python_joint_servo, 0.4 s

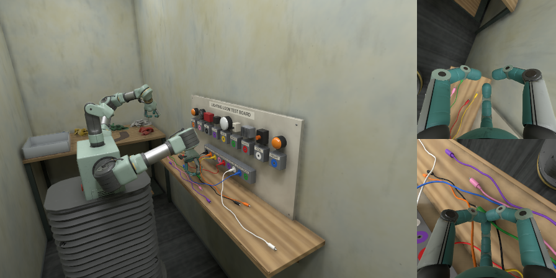R joints 108 6 -110 89 -133 139 113, 488 -111 42, 1 -59 -81, -1 81 -59, 2, tips 0 -7 130, 9 2 131, -11 5 132. L joints 158 57 -129 104 -141 135 40, 436 484 283, 29 51 -81, 40 71 58, 22, tips 0 19 133, 16 -10 133, -17 -9 133. Torso joints 217. Base. Camera 4 -1182 640, 44 84 -31, 88 -48 -4
right.servo_j([1.884, 0.113, -1.916, 1.554, -2.319, 2.418, 1.973])
right.gripper.move(0.002)
right.move_thumb(0.000, -0.007, 0.130)
right.move_index(0.009, 0.002, 0.131)
right.move_middle(-0.011, 0.005, 0.132)
left.servo_j([2.753, 1.000, -2.254, 1.820, -2.461, 2.350, 0.697])
left.gripper.move(0.022)
left.move_thumb(0.000, 0.019, 0.133)
left.move_index(0.016, -0.010, 0.133)
left.move_middle(-0.017, -0.009, 0.133)
torso.move(0.217)
base.move(0.000, 0.000, 0.000)

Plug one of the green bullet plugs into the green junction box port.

right.servo_j([1.897, 0.116, -1.917, 1.564, -2.316, 2.417, 1.960])
right.gripper.move(0.000)
right.move_thumb(0.000, -0.002, 0.127)
right.move_index(-0.003, -0.001, 0.124)
right.move_middle(0.001, -0.001, 0.124)
left.move_middle(-0.017, -0.010, 0.133)
